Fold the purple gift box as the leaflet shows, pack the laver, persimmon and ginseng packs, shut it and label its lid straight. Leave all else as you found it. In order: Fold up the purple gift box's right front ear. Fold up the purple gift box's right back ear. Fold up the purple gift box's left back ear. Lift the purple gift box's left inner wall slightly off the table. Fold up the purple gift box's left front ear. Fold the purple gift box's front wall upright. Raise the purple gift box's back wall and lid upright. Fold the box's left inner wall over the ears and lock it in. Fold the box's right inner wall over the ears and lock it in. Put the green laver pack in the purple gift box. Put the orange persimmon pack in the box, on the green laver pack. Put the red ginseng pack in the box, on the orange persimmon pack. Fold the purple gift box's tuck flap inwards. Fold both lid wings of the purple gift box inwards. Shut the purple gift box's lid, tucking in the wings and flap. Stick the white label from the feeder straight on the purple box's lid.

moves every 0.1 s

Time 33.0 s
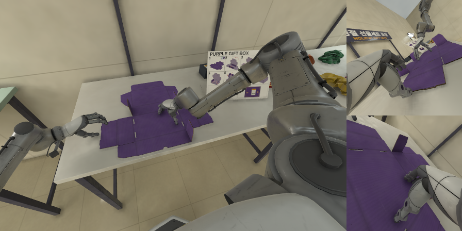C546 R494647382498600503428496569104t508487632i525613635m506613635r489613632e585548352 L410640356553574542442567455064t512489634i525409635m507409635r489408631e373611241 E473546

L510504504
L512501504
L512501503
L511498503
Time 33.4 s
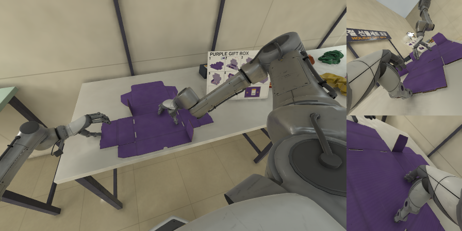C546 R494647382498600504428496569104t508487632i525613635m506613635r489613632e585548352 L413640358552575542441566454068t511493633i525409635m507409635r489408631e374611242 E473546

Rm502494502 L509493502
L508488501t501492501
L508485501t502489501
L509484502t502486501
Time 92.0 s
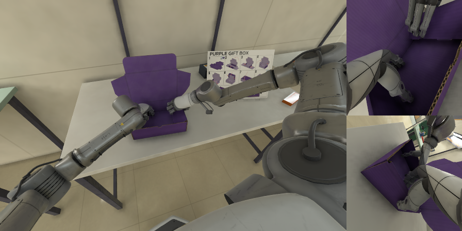C546 R509638386485586548403495478049t513518634i525585635m506583635r488584631e607550340 L466647375500600503468502405097t509505634i525393635m507392635r488392632e408611279 E473546

hold
Lt502489502
Ri500498500 Lt500494501i500502500m500499500
Ri500499500m500498500r500498500 Lt500492502i499505501m500501500
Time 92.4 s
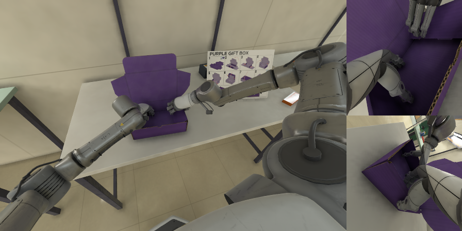C546 R509638386485586548403495478049t513518634i525583635m506583635r488584631e607550340 L466647375500600503468503405096t509506634i525394635m506393635r488392632e408611278 E473546

R501502501502500499500i499500500m500495500r500495500 Lt500487502i499507501m500503500
R502504501503501499500i500501500r500495500 Lt500488502i500504501
R503504502504501499500m500495500r500495500 Lt500490501i500501500m500501501
R503505502504501499500t500499500m500495500r500495500 Lt500492501i501500500
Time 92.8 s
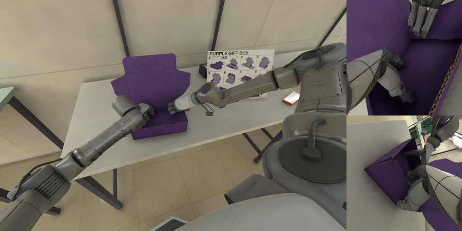C546 R510639386486584552402497478047t513519634i525585635m506578636r488577631e607551339 L466647375500600502468502405095t509507634i524397636m506393635r488392632e408611278 E473546

R504505502504501499500t500507500i500496500m500498500r500498500 Lt500493501i500499500
R504505502504501499500t500508499m500499499 Lt500494501m500501501
R504505502504501499500t500507499 Lt500495501i500498500
R503505502504501499500t500505499i499495499m500496499r500498500 Lm500500501
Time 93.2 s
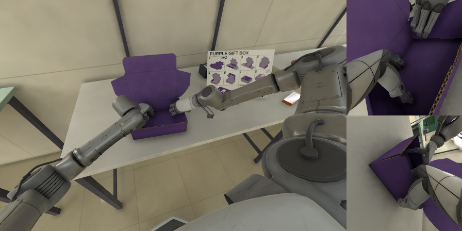C546 R511641387488581557402500480038t515526633i525583635m506577635r488576632e608552338 L466647375500600502468502405096t509507633i525395636m506393634r488392632e408611278 E473546

R503505502504501499500t500503500 Lt500496501
R503504501504501499500t500504500i500495500r500498500
R502503501502500501500t500504500i500495500m500496500r500499500 Li500499500
R502502501500500503500t500504499 Lt500497501
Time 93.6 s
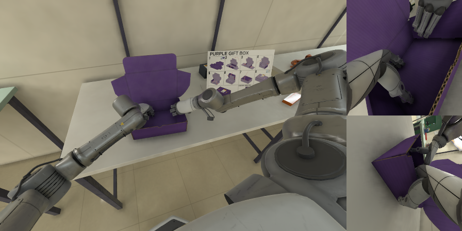C546 R512642387487579560402499480031t515530633i525580635m506576635r488574631e610554338 L466647375500600502468502405097t509507634i525394636m506393634r488392632e408611279 E473546

R502502502499500504500t500505499i500493499m500494499r500498500
R502502502499501504500t500506499i500491499m500493499r500497500 Lt500496501
R502501502499501504500t500506499i499491499r500497500 Lt500493501i500502500m500501501
R502500502499500505500t500506499i499491499m500493499 Lt500491501i500503500
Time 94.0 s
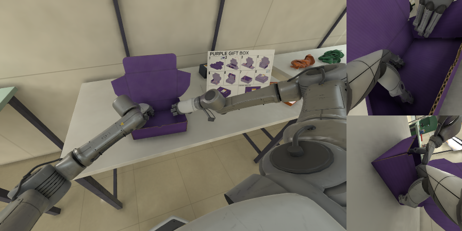C546 R512642387482579559402493480025t516535632i525577635m507574636r488571632e614562334 L466647375500600502468502405096t509507634i525395636m506393634r488392632e408611279 E473546

R502500501499500505500t500508498i499490498m500491498r500498500 Lt500491501
R503500502500501504500t500509498i499489498m499491498r500497500 Lt500492501i500501500
R503500502500501503500t500510497i499489498m499490497r500496499 Lt500493501
R502500502500500503500t500511497i499488498m499489497r500495498 Lt500494501i500499500
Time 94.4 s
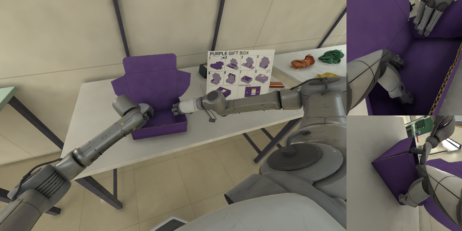C546 R513642387478578558403487480021t517537632i525575635m506573636r488570632e617569330 L466647375500600502468502405096t509507633i525395636m506393634r488392632e408611278 E473546

Rt500512496i499488497m500488496 Lt500495501m500500501
R502500501500501501500t500513495i499488497 Lt500496501
Rt500514495i499488497m499488496 Li500499500
Rt500515495i498487497
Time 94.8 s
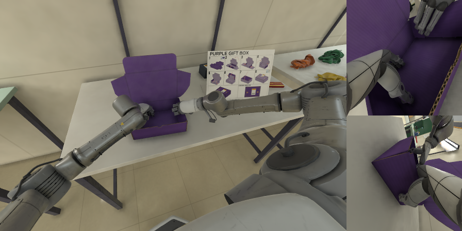C546 R513642387477578558403486480018t517538632i525573635m507572636r488570631e618571328 L466647375500600502468502405097t509507633i525394636m506393634r488392632e408611278 E473546

Rt500516495m499487496 Lt500496501
Rt500517494i498487496
Rt501518493i499486496m500486495 Lt500497501
Rt501520493i499485496r500495499
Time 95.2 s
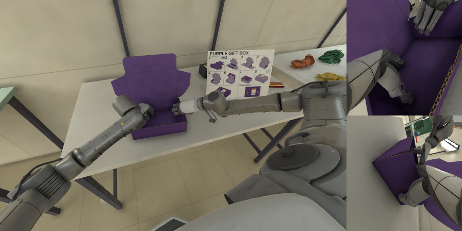C546 R513642387477578558403486480016t517539632i525572635m507571636r488570631e618571328 L466647375500600502468502405097t509507633i525394636m506394634r488392632e408611278 E473546

Rt501520492m499486495
R500499501499501501500t501522491i498485495m499485494
R500499501499500503500t501523491i498484495m499485494r500494498
R501499501499500505500t501524490m499485494
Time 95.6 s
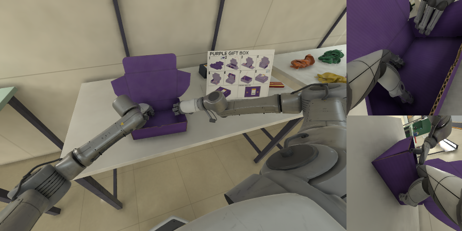C546 R513642387475578558403484480014t517540632i525570635m507569636r488569631e618573328 L466647375500600502468502405097t509507633i525394636m506394634r488392632e408611278 E473546

R501499501499501505500t501525489m499485494
R501499501499501505500t501526488i497484494m499484493
R501499501499500505500t501526488
R501499501499501505500t501527487i498484494r501493498
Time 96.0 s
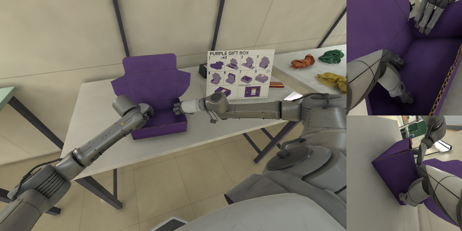C546 R513642387470577556405477480012t517541632i524569635m507569637r488570632e620579324 L466647375500600502468502405097t509507633i525394636m506394634r488392632e408611278 E473546

R500498501500501504500t501528487i498483494m499483492
R500498501500501503500t501528487r500492497
Rt501529486r500491497
Rt501530485i498483493m498482491
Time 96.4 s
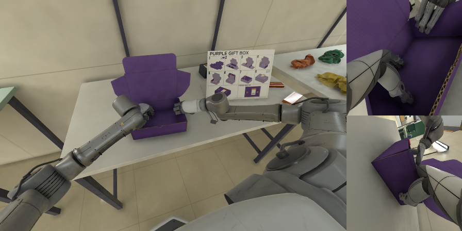C546 R513642387469576556405475480011t517541632i525568635m507569636r489570632e620582322 L466647375500600502468502405097t509507633i525394636m506394634r488392632e408611278 E473546

Rt501530485i498482493
Rt501530485 Lt500496501
Rt501529486i498483494m500482492
Rt501529486
